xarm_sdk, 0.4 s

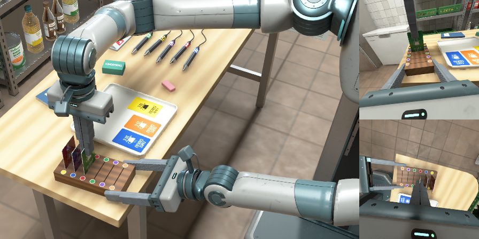R 530 -595 961, 0 0 -100, 10 -99 0, 0. L 522 -518 881, 9 -93 -34, -99 -10 0, 88. Camera 1133 -100 1789, -66 -29 -69, -44 90 4
right.set_servo_cartesian([530.2, -594.7, 960.7, -179.8, 0.0, 5.9])
right.set_gripper_position(0)
left.set_servo_cartesian([521.5, -517.7, 880.9, 179.5, -69.8, -83.7])
left.set_gripper_position(583)

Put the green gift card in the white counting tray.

right.set_servo_cartesian([492.1, -607.1, 998.6, -173.2, -0.1, 5.0])
left.set_servo_cartesian([521.8, -517.7, 880.9, 179.5, -69.8, -83.7])
left.set_gripper_position(514)
